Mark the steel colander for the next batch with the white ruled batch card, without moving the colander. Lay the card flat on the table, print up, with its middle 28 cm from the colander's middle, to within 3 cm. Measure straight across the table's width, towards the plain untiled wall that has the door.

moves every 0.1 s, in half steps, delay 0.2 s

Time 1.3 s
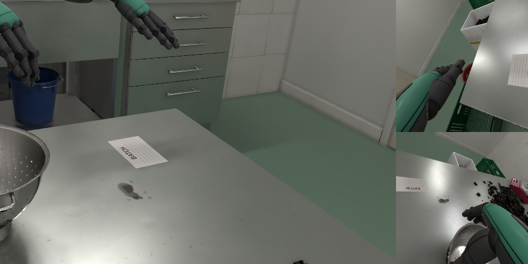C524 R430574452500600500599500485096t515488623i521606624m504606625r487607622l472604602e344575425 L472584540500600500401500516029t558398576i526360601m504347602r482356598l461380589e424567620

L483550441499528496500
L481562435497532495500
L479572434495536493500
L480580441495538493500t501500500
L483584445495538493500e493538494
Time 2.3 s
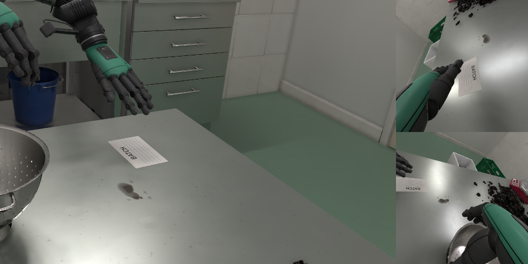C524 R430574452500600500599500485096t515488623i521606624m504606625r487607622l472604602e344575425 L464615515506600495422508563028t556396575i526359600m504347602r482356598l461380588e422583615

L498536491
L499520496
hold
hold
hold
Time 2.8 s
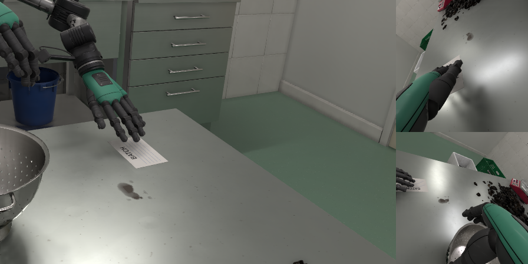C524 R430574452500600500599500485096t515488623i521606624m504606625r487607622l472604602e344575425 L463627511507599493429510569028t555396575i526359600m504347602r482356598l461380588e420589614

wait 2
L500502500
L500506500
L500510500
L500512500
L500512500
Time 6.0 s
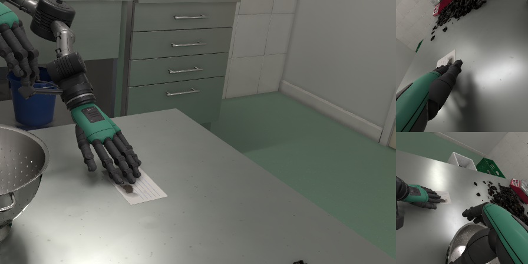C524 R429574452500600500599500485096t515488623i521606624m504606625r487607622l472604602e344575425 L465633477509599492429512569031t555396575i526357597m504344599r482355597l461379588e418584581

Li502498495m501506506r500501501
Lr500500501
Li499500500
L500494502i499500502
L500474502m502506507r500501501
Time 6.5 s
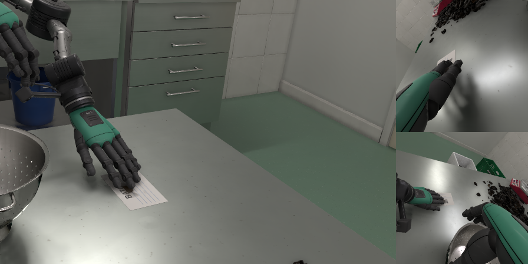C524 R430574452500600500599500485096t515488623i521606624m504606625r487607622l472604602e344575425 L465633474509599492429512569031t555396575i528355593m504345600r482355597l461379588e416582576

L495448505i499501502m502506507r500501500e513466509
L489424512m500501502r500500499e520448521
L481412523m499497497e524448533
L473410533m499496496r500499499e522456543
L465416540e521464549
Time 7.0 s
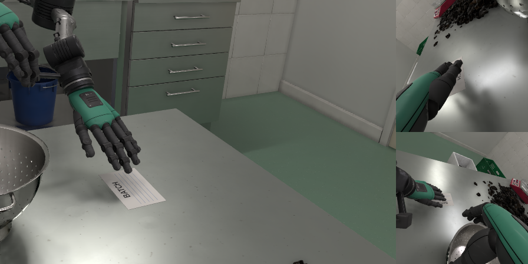C524 R430574452500600500599500485096t515488623i521606624m504606625r487607622l472604602e344575425 L464622476508599492428511569028t555396575i527356596m505350606r482356598l461379588e418576578

L463426541m500499498l499498497e516468550
L465446540
L473458533
L481476523
hold
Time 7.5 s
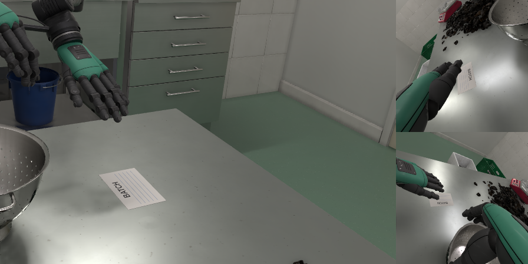C524 R430574452500600500599500485096t515488623i521606624m504606625r487607622l472604602e344575425 L456604485508599492428511569030t555396575i527356596m505347602r482355597l460379588e423567590

hold
hold
L500498500
hold
hold
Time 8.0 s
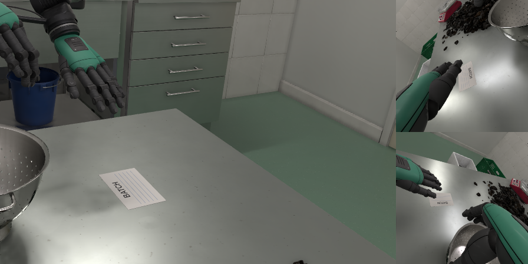C524 R430574452500600500599500485096t515488623i521606624m504606625r487607622l472604602e344575425 L454602487508599493428511569030t555396575i527356596m505347602r482355597l460379588e424566593

hold
hold
hold
hold
hold
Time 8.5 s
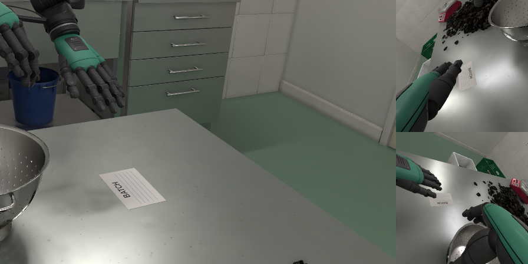C524 R430574452500600500599500485096t515488623i521606624m504606625r487607622l472604602e344575425 L454602487508599493428511569030t555396575i527356596m505347602r482355597l460379588e424566593

hold
hold
hold
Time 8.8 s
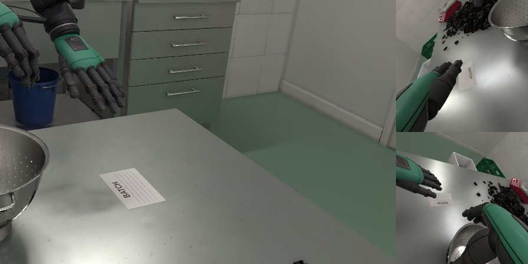C524 R430574452500600500599500485096t515488623i521606624m504606625r487607622l472604602e344575425 L454602487508599493428511569030t555396575i527356596m505347602r482355597l460379588e424566593

hold
hold
hold
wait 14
Ll500498497
done
